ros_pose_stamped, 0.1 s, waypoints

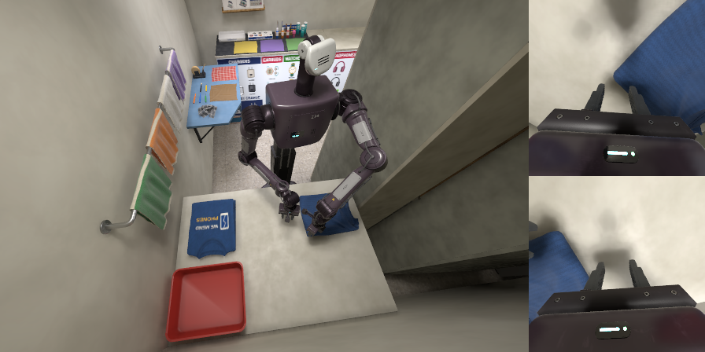R 379 -116 107, 10 -4 -99, -37 -93 0, 44. L 489 0 101, 6 -6 -100, -55 83 -9, 44. Base. Camera 727 -319 1212, -51 10 -85, 23 97 -2
right_pose: {position: {x: 0.3790, y: -0.1157, z: 0.1066}, orientation: {x: 0.981, y: -0.187, z: 0.054, w: 0.010}}
right_gripper: {position: 0.0445}
left_pose: {position: {x: 0.4889, y: 0.0003, z: 0.1008}, orientation: {x: -0.288, y: 0.957, z: -0.039, w: 0.018}}
left_gripper: {position: 0.0441}
base: {forward: 0.0000, left: 0.0000, turn_left: 0.000}

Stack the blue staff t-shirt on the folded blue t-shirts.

right_pose: {position: {x: 0.3566, y: -0.0974, z: 0.1050}, orientation: {x: 0.985, y: -0.166, z: 0.048, w: 0.010}}
left_pose: {position: {x: 0.4829, y: -0.0021, z: 0.0991}, orientation: {x: -0.216, y: 0.976, z: -0.032, w: 0.020}}
base: {forward: 0.0002, left: 0.0002, turn_left: 0.000}
